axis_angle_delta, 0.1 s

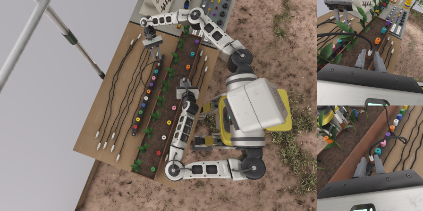R 415 -377 105, -28 76 -59, 94 34 -1, 24. L 264 -203 170, 1 -83 -56, -100 0 -2, 24. Base. Camera 411 129 1135, 0 -20 -98, -100 1 0

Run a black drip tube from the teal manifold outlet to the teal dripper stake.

right position: 0.3 -1.1 4.1; rotation: -0.85 -0.34 -0.40 6.0
left position: 0.5 1.7 3.8; rotation: 0.57 0.01 0.82 1.3
base: 0.0 0.0 0.0
